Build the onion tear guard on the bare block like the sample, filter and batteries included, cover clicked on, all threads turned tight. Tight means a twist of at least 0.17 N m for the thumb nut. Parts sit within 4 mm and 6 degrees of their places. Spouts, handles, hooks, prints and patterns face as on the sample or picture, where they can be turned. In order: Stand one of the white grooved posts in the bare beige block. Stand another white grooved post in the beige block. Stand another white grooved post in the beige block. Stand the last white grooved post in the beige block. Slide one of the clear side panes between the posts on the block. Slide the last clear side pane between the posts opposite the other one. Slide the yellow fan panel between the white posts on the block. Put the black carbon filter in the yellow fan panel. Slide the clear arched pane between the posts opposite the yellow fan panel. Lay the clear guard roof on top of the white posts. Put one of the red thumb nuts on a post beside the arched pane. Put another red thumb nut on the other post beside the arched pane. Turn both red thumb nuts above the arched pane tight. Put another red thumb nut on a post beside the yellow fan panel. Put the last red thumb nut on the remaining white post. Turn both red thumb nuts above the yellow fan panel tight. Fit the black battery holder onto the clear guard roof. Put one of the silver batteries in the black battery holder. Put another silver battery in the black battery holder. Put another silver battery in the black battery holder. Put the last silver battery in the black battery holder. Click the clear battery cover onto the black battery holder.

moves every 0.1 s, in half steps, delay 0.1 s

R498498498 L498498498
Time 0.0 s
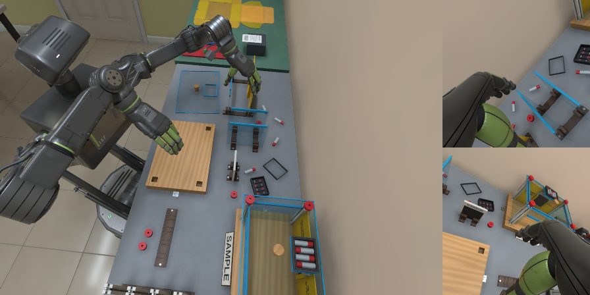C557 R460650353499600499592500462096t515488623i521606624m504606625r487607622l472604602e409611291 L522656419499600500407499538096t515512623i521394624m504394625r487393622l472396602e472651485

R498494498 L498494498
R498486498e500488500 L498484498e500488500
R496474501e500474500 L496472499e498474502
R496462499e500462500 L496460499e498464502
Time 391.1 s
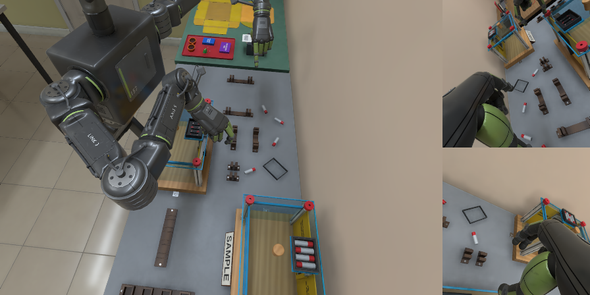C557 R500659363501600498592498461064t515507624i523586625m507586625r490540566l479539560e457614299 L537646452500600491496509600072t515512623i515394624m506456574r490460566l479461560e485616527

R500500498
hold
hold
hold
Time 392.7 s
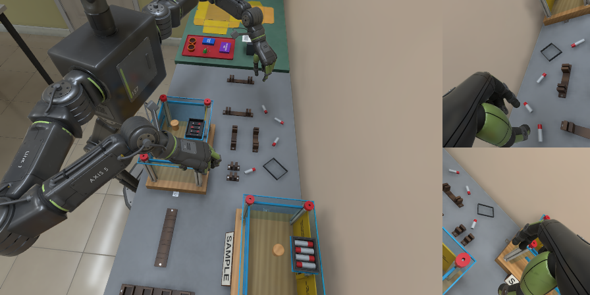C557 R486650329503600502598496520064t515507624i523586625m507586625r490540566l479539560e403616278 L546670451501600494436505577015t515475625i515432626m506457574r490460566l479461560e481618529

R468478428500462498500 L516544498502460502500t501492498i501509498m500500499r500500499l500500499
R468478428500462498500 L516544498500462500500t501483495i502517495m500500497r500500497l500500497
R470482432500462498500 L516544498500462500500t500499500i500501500m500500501r500499500l500501500
R470486434500464498500 L516546498502460502500t500493498i501506498m500500499r500500499l500500499
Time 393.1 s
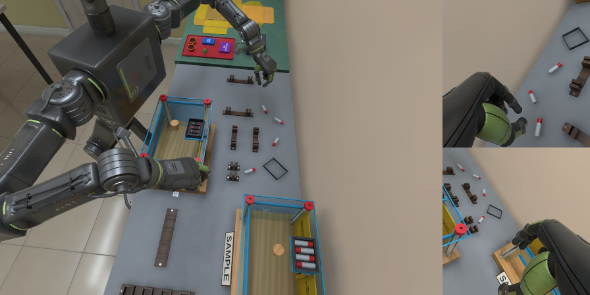C557 R480646313505600504589494546064t515507624i523586625m507586625r490540566l479539560e388617279 L550680451502600496417504556000t516462621i517446622m506456572r490460564l479461558e484620528

R471494437500466498500 L518546499502460502500t499510503i498489503m500500502r500500502l500500502
R476504447500470498500 L518546499502460500500
R483514464500478498500 L516546500502462500500
R489518481500488500500 L516546500500462500500t500503501e535514473
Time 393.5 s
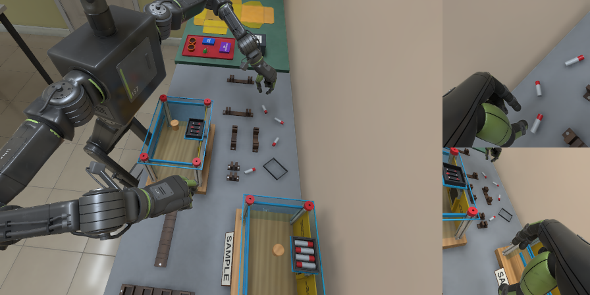C557 R475645301506600506576492565064t515507624i523586625m507586625r490540566l479539560e383617280 L554691450502600498404502529009t515470624i515437625m506456574r490460566l478461560e491623523

R495512493500494500500 L516546500500460502500
L516544500502460502500
L514546498502462502500
L516548498502462500500
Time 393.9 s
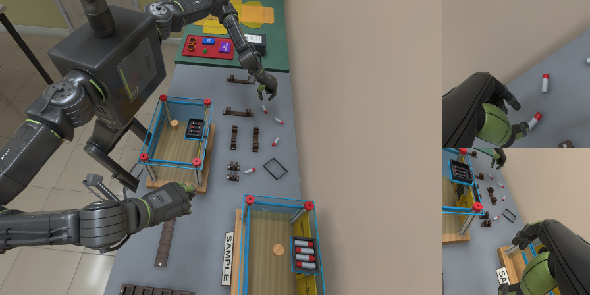C557 R474648299506600507573491568064t515507624i523586625m507586625r490540566l479539560e383617280 L558701450501600499400501501011t515472624i515435625m506456574r490460566l478461560e498627517

L514552500500464500500
L512552500500468502500
L508544499502476502500
L504534499502486500500
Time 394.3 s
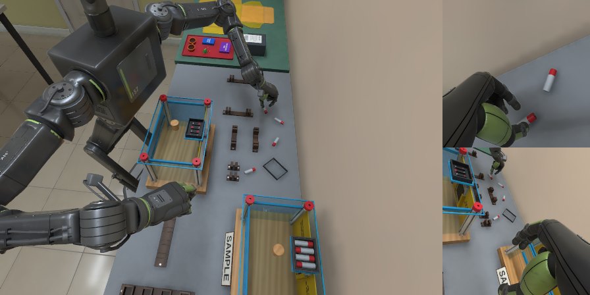C557 R474648299505600507573491568064t515507624i523586625m507586625r490540566l479539560e383617280 L561711450500600500402500478011t515472625i515435625m506456574r490460566l478461560e505634509

R496498503 L500518502
hold
L498498500
hold
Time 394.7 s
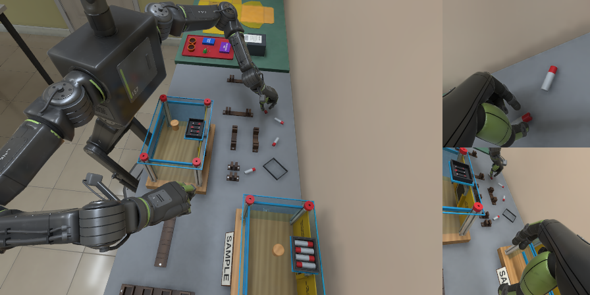C557 R474648300506600507573491568064t515507624i523586625m507586625r490540566l479539560e383617280 L561716450500600501404500472011t515472625i515435625m506456574r490460566l478461560e506636506

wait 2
R500498502 L500500502
hold
R500498502
hold
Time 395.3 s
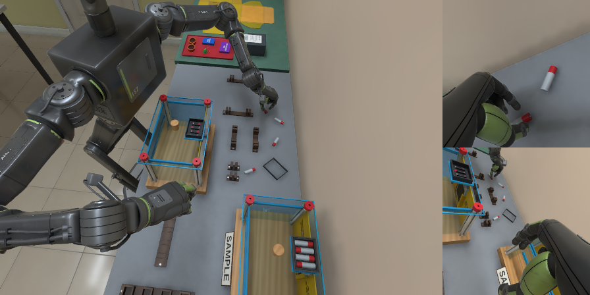C557 R474648300505600507573492568064t515507624i523586625m507586625r490540566l479539560e383617280 L562716450500600501404500472011t515472625i515435625m506456574r490460566l478461560e506636506

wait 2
Lt500502500i500497501
L498502502500502500500
L498506502i500498500
L498508502
L500510500
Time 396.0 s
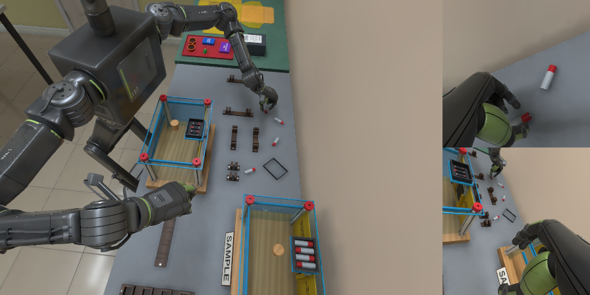C557 R474648300505600507573491568064t515507624i523586625m507586625r490540566l479539560e383617280 L562717450500600501404500473014t515473624i515433626m506456574r490460566l478461560e506637506

L500510500
L498510500
L498508502
L498510502
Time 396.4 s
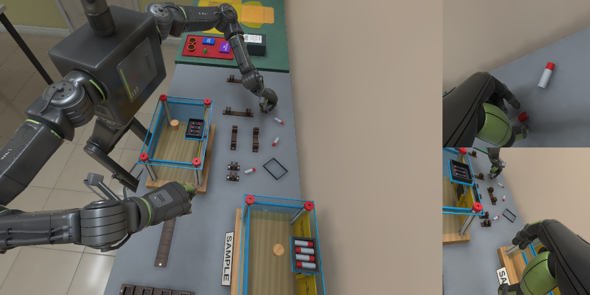C557 R475648300505600507573492568064t515507624i523586625m507586625r490540566l479539560e383617280 L562719450500600501404500473014t515474624i515433625m506456574r490460566l478461560e506638505

L498510502e503498495
L498510500
L498498500
hold
